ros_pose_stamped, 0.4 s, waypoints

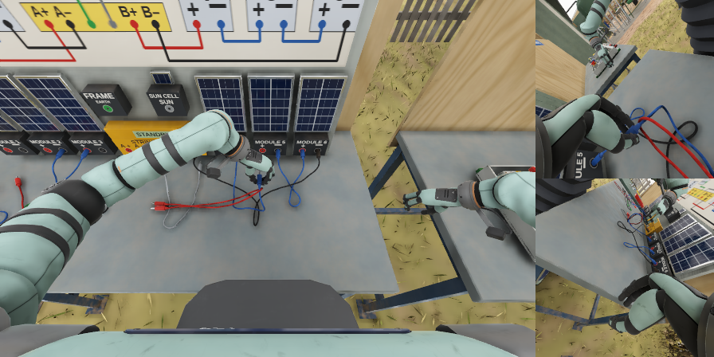R 348 -408 90, 13 -6 -99, 42 91 0, 27, tips 12 19 104, 18 59 105, 3 59 105. L 414 18 134, 2 0 -100, 1 100 0, 8, tips 13 -25 104, 18 -46 105, 4 -46 106. Base. Head 0 54. Camera 73 0 632, 57 0 -82, 0 -100 0
right_pose: {position: {x: 0.3484, y: -0.4080, z: 0.0901}, orientation: {x: 0.213, y: 0.975, z: -0.016, w: 0.069}}
right_gripper: {position: 0.0269}
right_thumb: {thumb_x: 0.0122, thumb_y: 0.0194, thumb_z: 0.1043}
right_index: {index_x: 0.0181, index_y: 0.0588, index_z: 0.1050}
right_middle: {middle_x: 0.0034, middle_y: 0.0590, middle_z: 0.1052}
left_pose: {position: {x: 0.4138, y: 0.0180, z: 0.1338}, orientation: {x: 0.006, y: 1.000, z: -0.001, w: 0.011}}
left_gripper: {position: 0.0084}
left_thumb: {thumb_x: 0.0131, thumb_y: -0.0248, thumb_z: 0.1043}
left_index: {index_x: 0.0180, index_y: -0.0459, index_z: 0.1049}
left_middle: {middle_x: 0.0039, middle_y: -0.0457, middle_z: 0.1057}
base: {forward: 0.0000, left: 0.0000, turn_left: 0.000}
head: {pan: -0.001, tilt: 0.944}

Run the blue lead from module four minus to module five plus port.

right_pose: {position: {x: 0.3482, y: -0.4090, z: 0.0897}, orientation: {x: 0.213, y: 0.975, z: -0.015, w: 0.068}}
right_gripper: {position: 0.0267}
right_thumb: {thumb_x: 0.0122, thumb_y: 0.0190, thumb_z: 0.1042}
right_index: {index_x: 0.0181, index_y: 0.0587, index_z: 0.1050}
right_middle: {middle_x: 0.0033, middle_y: 0.0592, middle_z: 0.1050}
left_pose: {position: {x: 0.4763, y: 0.0176, z: 0.1010}, orientation: {x: 0.006, y: 1.000, z: 0.000, w: 0.011}}
left_gripper: {position: 0.0000}
left_thumb: {thumb_x: 0.0142, thumb_y: -0.0440, thumb_z: 0.0980}
left_index: {index_x: 0.0169, index_y: -0.0345, index_z: 0.0999}
left_middle: {middle_x: 0.0036, middle_y: -0.0386, middle_z: 0.1025}
base: {forward: 0.0000, left: -0.0002, turn_left: 0.000}
